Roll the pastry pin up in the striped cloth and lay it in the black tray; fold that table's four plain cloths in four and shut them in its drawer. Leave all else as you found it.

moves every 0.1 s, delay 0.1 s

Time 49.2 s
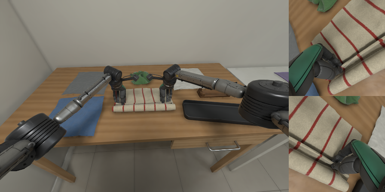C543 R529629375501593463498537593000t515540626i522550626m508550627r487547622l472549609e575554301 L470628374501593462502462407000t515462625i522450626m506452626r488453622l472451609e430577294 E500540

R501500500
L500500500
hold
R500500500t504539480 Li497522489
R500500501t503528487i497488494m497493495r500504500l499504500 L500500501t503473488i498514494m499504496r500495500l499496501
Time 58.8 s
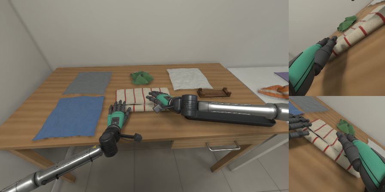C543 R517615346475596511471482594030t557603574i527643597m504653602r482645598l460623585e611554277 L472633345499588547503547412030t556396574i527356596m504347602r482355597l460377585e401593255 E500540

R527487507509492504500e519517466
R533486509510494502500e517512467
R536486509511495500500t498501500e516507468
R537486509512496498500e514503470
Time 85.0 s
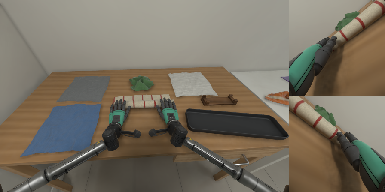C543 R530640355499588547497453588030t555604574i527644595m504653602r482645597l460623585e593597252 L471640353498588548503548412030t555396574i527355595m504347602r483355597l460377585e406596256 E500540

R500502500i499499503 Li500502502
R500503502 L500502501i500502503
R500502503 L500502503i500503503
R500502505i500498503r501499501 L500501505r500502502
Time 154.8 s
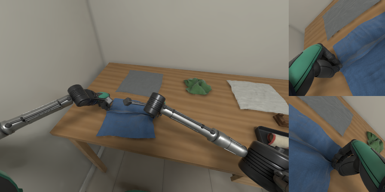C545 R510623342499600499520502598000t515542623i521554626m503551625r487547622l472549610e579587274 L451623354500600501480501402000t512452622i521451625m503449626r487449622l472447609e386569269 E507541

Lt504492496i500506497
L500500500t503497498i501503499m500503498
Lt502503500i501499501m500501499
Lt501505501i501498501m499500500l500499500
Lt501512502i501491502m499493501r500492501l499492501
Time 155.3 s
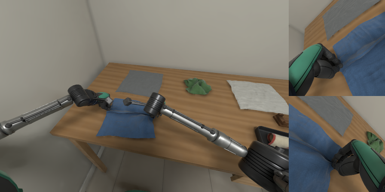C545 R510623342499600499520502598000t515542623i521554626m503551625r487547622l472549610e579587274 L451623354500600501480501402000t512453621i522451625m503449626r487449622l472447609e386569269 E507541

L501500499t500525503i501478503m500480502r500482501l499482501
Lt501531502i501471502m500474501r500479500l500479501
L502500499501500500500m501482499r501487499l499483500
L502499498t501511499i499485498m501490498r500490499l501490499
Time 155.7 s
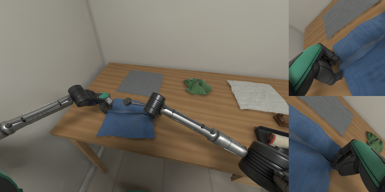C545 R510623342499600499520502598000t515542623i521554626m503551625r487547622l472549610e579587274 L452623354500600501480501402041t513482624i523427628m502424627r488429622l471425610e386569269 E507541

L503499498i499494498m501497499r500493499l501494499
L503499498501500499500t501501500
L503500498r500498500
L502500498501500500500i499500500
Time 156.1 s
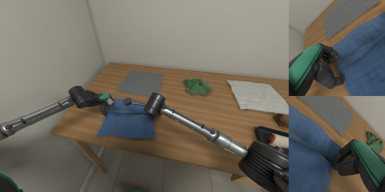C545 R510623342499600499520502598000t515542623i521554626m503551625r487547622l472549610e579587274 L453623353501600502480503402049t514485624i522421626m503421626r488422621l472420609e386570269 E507541

L502500499t501499501i499501500m501501500
hold
L501501499i499501499
hold
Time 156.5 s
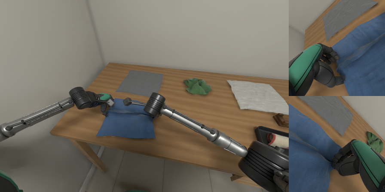C545 R510623342499600499520502598000t515542623i521554626m503551625r487547622l472549610e579587274 L453623353500600503480503402047t514484624i521422626m504422626r488422622l472420609e386570269 E507541

L501501500
hold
L500500500
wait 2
L500503500
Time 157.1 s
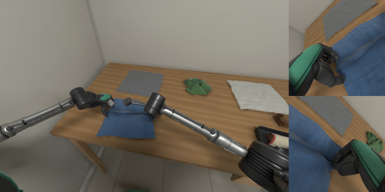C545 R510623342499600499520502598000t515542623i521554626m503551625r487547622l472549610e579587274 L454624353501600503480503402047t514484624i521423625m504422626r488422622l472420609e386570269 E507541

L500506500
L500507499
L500507499
L500507499
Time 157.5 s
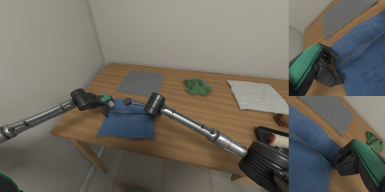C545 R510623342499600499520502598000t515542623i521554626m503551625r487547622l472549610e579587274 L454626353501600503480503402047t514484624i521423625m504422626r488422622l472420609e387571269 E507541

L500506500
L500504500
hold
hold
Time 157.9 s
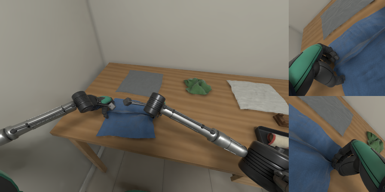C545 R510623342499600499520502598000t515542623i521554626m503551625r487547622l472549610e579587274 L454628353500600503480503402047t514484624i521423625m504422626r488422622l472420609e387572268 E507541

hold
hold
L500499500
hold
L500499501
hold
L500499500
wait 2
L500502500
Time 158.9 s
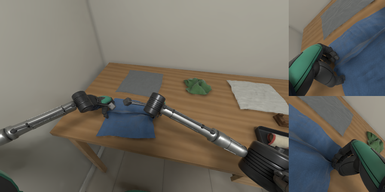C545 R510623342499600499520502598000t515542623i521554626m503551625r487547622l472549610e579587274 L454628353500600503480503402047t514484624i521423625m504422626r488422622l472420609e387572268 E507541

L500504500
L500505500
L500504500
L500504500
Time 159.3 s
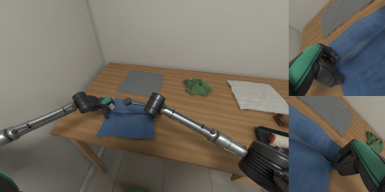C545 R510623342499600499520502598000t515542623i521554626m503551625r487547622l472549610e579587274 L454629353501600503480503402047t514485624i521423625m504422626r488422622l472420609e387572268 E507541

L500505499
Lt501499500
hold
L500505500
Lt502500500
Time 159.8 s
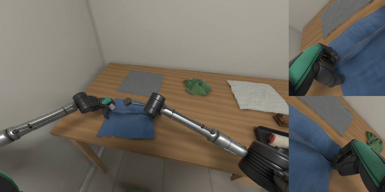C544 R510623342499600499520501598000t515542623i521554626m503551625r487547622l472549610e579587274 L454630353501600503480503402047t514484624i521423625m504422626r488422622l472420609e387573269 E507541

Lt502499500
hold
Lm500500499
Lt503499500
Lt503499501
L500505499501500500500
Lt503498501
L500505499
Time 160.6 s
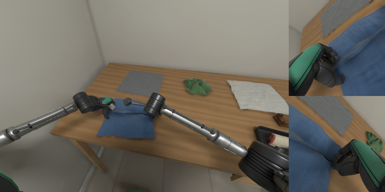C544 R510623342499600499520501598000t515542623i521554626m503551625r487547622l472549610e579587274 L454629354500600503480503402047t514484625i521423625m504422625r488422622l472420609e387573269 E507541

Lt502496500i500502500m500502500r500503500l500502500
Lt501494500i500504501m500504501r500505500l500504500
L500505500t501495500r500505500
Lt501495500i500505500m500504500r500505500l500504500
L499504500t501495500i500507500m500506500r500505500l500504500
